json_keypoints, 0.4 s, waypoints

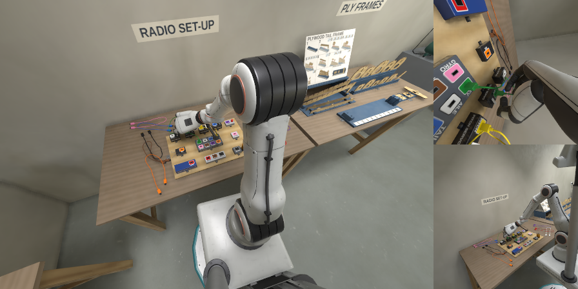R 629 173 69, 67 7 -74, -10 99 0, 6, tips 25 47 155, 25 87 157, 9 62 106, -14 57 94, -30 56 84. Base. Camera 12 139 715, 57 -15 -81, -25 -97 0
{"arm": {"points": [548.9, 165.2, 157.7, 630.1, 160.2, 68.6, 627.3, 186.1, 68.5], "thumb": [25.0, 46.7, 155.1], "index": [25.5, 86.5, 156.7], "middle": [8.9, 61.5, 105.7], "ring": [-14.0, 56.9, 94.0], "little": [-30.1, 55.5, 84.3]}, "base": [0.0, 0.0, 0.000]}

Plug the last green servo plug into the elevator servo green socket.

{"arm": {"points": [550.2, 167.6, 155.8, 631.1, 165.7, 66.6, 629.0, 185.5, 66.6], "thumb": [24.2, 52.7, 155.2], "index": [26.5, 78.1, 157.0], "middle": [8.8, 61.6, 105.6], "ring": [-14.1, 56.9, 94.2], "little": [-29.7, 55.6, 84.3]}}
